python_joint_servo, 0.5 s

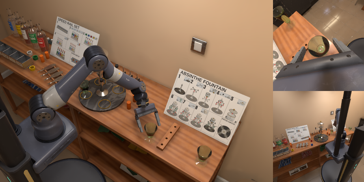R joints 33 58 78 -57 58 -54, 406 -407 109, -35 -61 -71, -87 50 0, 96. Torso joints 539. Base. Camera -373 -870 1290, 58 41 -71, 58 -82 0
arm.servo_j([0.568, 1.013, 1.369, -0.989, 1.005, -0.949])
arm.gripper.move(0.096)
torso.move(0.539)
base.move(0.000, 0.000, 0.000)

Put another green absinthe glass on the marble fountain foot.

arm.servo_j([0.582, 1.037, 1.361, -1.005, 0.989, -0.940])
